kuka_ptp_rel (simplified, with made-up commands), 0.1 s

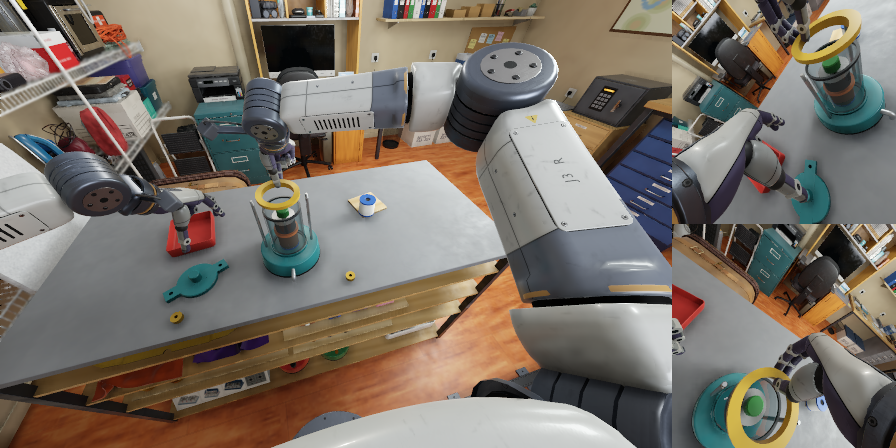R joints 112 15 -106 86 76 -71 78, 629 -1 245, 0 0 -100, 100 -4 0, 8, tips 15 35 124, 24 58 125, 6 58 125, -9 40 59, -21 41 54. L joints 101 56 -100 110 78 -54 31, 564 187 184, 0 0 -100, -87 49 0, 96, tips 15 12 123, 24 -106 124, 7 -106 125, -10 -40 66, -22 -39 59. Torso joints 675. Base. Camera 128 -21 568, 68 -18 -71, -26 -97 0

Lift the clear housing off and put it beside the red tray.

R: PTP_REL {A1 0.85, A2 0.28, A3 -0.55, A4 -2.06, A5 1.56, A6 0.74, A7 -2.58}
R: GRIP(0.0)
L: PTP_REL {A1 1.20, A2 -1.58, A3 0.58, A4 -0.15, A5 -0.22, A6 -2.03, A7 3.16}
